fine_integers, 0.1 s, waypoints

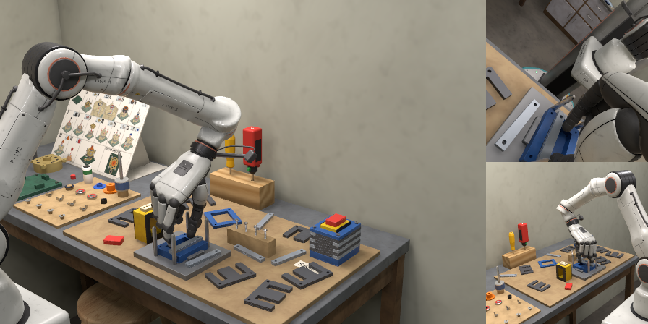R 491 -128 867, 1 13 -99, -100 4 -1, 22, tips 21 36 177, 22 97 178, 9 61 105, -14 57 93, -31 56 84. Base. Camera -414 -1049 1496, 73 59 -33, 62 -78 -2
49086,-12763,86676,-21005,21942,1356,2186,2098,3601,17670,2153,9704,17807,927,6132,10472,-1376,5694,9332,-3054,5551,8437,0,0,0

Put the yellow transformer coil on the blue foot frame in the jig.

49158,-12799,86713,-21127,22071,1177,2246,2104,3555,17658,2121,9752,17811,913,6149,10466,-1394,5725,9310,-3038,5503,8464,46,1,1
